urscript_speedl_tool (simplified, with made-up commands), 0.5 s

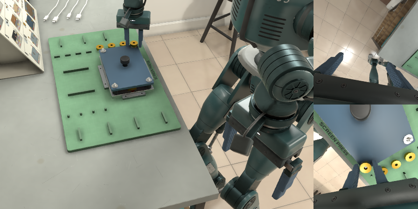R -55 777 1108, 0 100 0, -100 0 7, 34. L 184 523 389, 0 100 0, -58 0 81, 110. Base. Camera 842, 2 70 72, 100 -3 0

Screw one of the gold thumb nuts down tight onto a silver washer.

right: speedl(in_tool([0.000, 0.000, 0.000, 0.00, 0.00, -1.06]), a=5)
right: rq_move(177)
left: speedl(in_tool([0.000, 0.000, 0.000, 0.00, 0.00, 0.00]), a=5)
left: rq_move(0)
set_base([0.000, 0.000, 0.000])
